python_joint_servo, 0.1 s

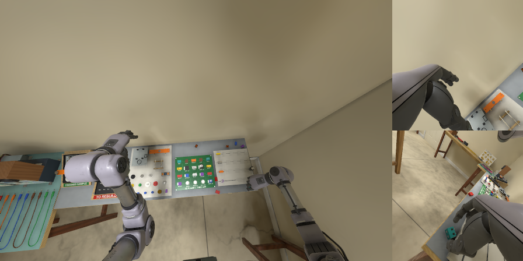R joints -17 31 90 69 -83 -108, 229 -361 29, -1 2 -100, -17 98 2, 23, tips 15 20 125, 23 73 126, 5 43 74, -11 40 66, -27 37 60. L joints 8 -1 139 2 -106 -9, 428 265 373, 7 6 -100, -99 15 -6, 96, tips 15 12 123, 26 -105 124, 5 -106 125, -16 -106 122, -40 -102 103. Torso joints 738. Base. Head -6 64. Camera 221 -6 930, 43 -4 -90, -10 -100 0
right.servo_j([-0.293, 0.545, 1.579, 1.207, -1.451, -1.877])
right.gripper.move(0.023)
right.move_thumb(0.015, 0.020, 0.125)
right.move_index(0.023, 0.073, 0.126)
right.move_middle(0.005, 0.043, 0.074)
right.move_ring(-0.011, 0.040, 0.066)
right.move_little(-0.027, 0.037, 0.060)
left.servo_j([0.137, -0.017, 2.422, 0.030, -1.856, -0.161])
left.gripper.move(0.096)
left.move_thumb(0.015, 0.012, 0.123)
left.move_index(0.026, -0.105, 0.124)
left.move_middle(0.005, -0.106, 0.125)
left.move_ring(-0.016, -0.106, 0.122)
left.move_little(-0.040, -0.102, 0.103)
torso.move(0.738)
base.move(0.000, 0.000, 0.000)
head.move(-0.099, 1.122)

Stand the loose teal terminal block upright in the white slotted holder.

right.servo_j([-0.266, 0.518, 1.522, 1.181, -1.449, -1.915])
right.move_thumb(0.015, 0.021, 0.125)
right.move_ring(-0.011, 0.040, 0.065)
